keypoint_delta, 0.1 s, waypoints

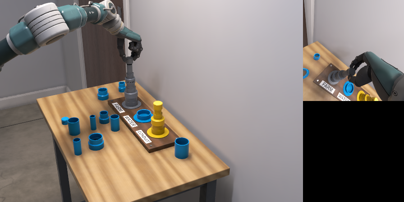R -92 569 1435, 0 100 -1, 84 1 55, 21, tips 15 27 124, 24 64 125, 6 63 125, -10 42 56, -22 42 51. Base. Camera 796, -1 47 88, 100 1 0

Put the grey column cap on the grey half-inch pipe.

R501513500512500509488500493t501515496i499494498m501492497r500500500l501500501 B500500500
